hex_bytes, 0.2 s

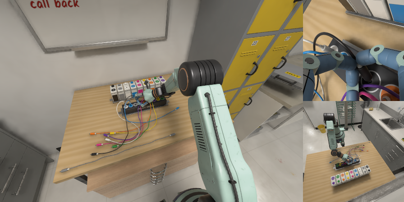R -107 561 589, -83 52 18, 55 79 27, 4, tips 0 -4 133, 14 4 133, -10 4 132. Base. Camera 647, 0 70 72, 100 0 0

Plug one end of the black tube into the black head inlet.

7D58257D376E8147B7FFF80080F7F4800800800800800800800800800
